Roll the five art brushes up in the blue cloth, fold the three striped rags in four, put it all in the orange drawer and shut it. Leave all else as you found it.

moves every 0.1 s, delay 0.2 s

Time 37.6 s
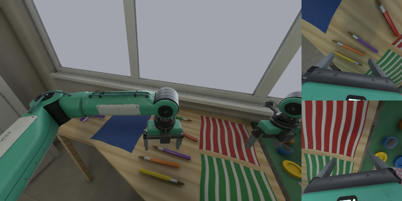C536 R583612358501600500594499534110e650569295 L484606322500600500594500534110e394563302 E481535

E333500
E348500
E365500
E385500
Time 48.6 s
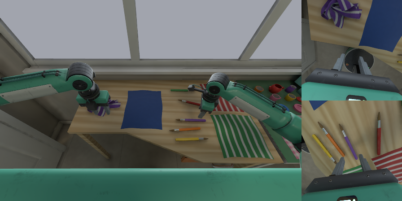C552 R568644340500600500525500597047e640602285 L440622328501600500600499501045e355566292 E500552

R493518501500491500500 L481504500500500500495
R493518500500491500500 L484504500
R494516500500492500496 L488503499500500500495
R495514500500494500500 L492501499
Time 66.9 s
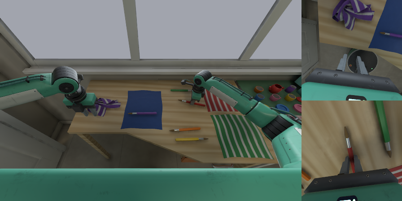C552 R570664373500600500528500596015e626606299 L430625328500600500600500501030e349566282 E500552

hold
hold
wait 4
R499494499
R498489499
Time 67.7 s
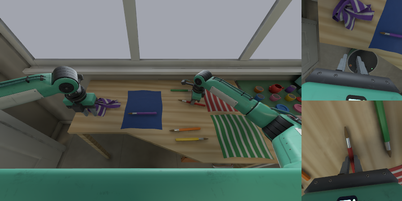C552 R570664373500600500528500596015e626606299 L430625328500600500600500501030e349566282 E500552

R497483499
R496481499
R494482499
R492486498
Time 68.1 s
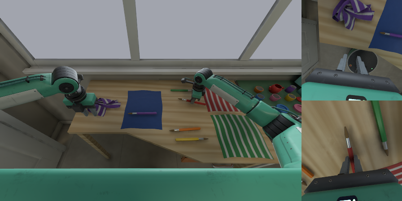C552 R569657373500600500528500596015e626605300 L430625328500600500600500501030e349566282 E500552

R488491497500499500500
R483494496500498500500
R474495495500497500500
R465495494500496500500
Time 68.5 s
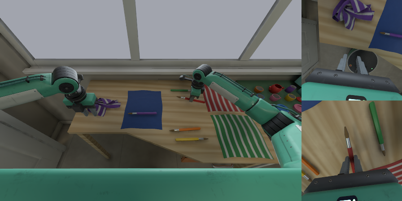C552 R564654373500600500526500596015e624604302 L430625328500600500600500501030e349566282 E500552

R457495492500494500500
R452496491500493500500
R448497490500492500500
R445497490500492500500
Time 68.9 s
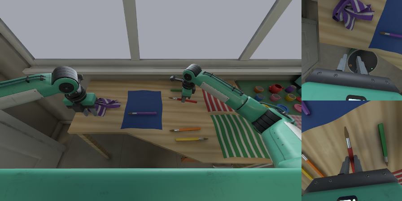C552 R547653370500600500519500598015e615607308 L430625328500600500600500501030e349566282 E500552

R445497490500492500500
R445497490501493500500
R448497490501494500500
R453498491500494500500
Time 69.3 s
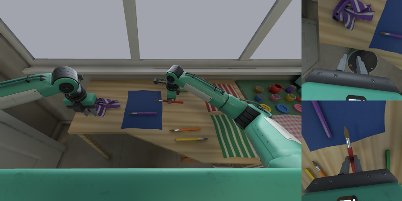C552 R524652366500600500508500600015e600609315 L430625328500600500600500501030e350566282 E500552

R459498492500495501500e468499513
R465499493500497501500
R470500494500498501500
R474503495500498500500
